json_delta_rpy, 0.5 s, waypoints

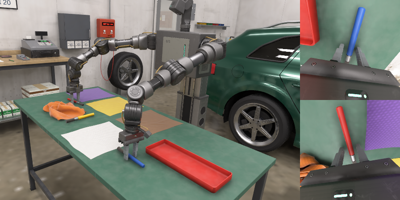R 548 -566 813, 1 0 -100, -99 -12 -1, 38. L 703 267 815, 5 0 -100, 100 -3 5, 38. Base. Camera 1303 981 1389, -67 -68 -31, -72 69 5

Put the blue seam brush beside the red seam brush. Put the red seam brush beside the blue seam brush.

{"right": {"position": {"x": -0.5, "y": -0.3, "z": -0.8}, "grip": 0.31}, "left": {"position": {"x": 0.0, "y": -0.1, "z": -1.3}, "rotation": {"roll": -0.4, "pitch": -0.2, "yaw": 0.0}, "grip": 0.28}}
